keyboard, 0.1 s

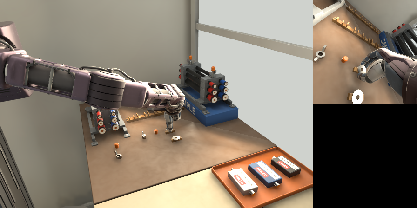R 20 503 801, 0 100 -1, 1 1 100, 22, tips 13 22 104, 20 57 105, 6 56 105, -8 35 50, -18 34 45. Base. Camera 529, -3 44 90, 100 7 0

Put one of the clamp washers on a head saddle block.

> a9 r18 w6 e1 x15
